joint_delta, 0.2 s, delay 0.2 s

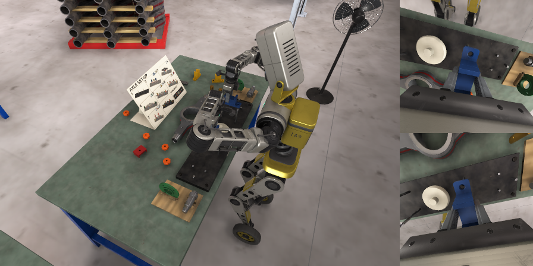R joints 89 44 -75 126 -83 102 83, 333 -139 1031, 0 0 -100, -1 -100 0, 36. L joints 118 43 -105 130 -72 81 -98, 314 133 1034, 0 0 -100, 0 100 0, 36. Torso joints 425. Base. Camera 12 930 1933, 29 -61 -74, -90 -43 1

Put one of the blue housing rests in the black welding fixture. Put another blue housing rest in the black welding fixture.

R489505495501494493495490 L489494493510481489516490 B500500500
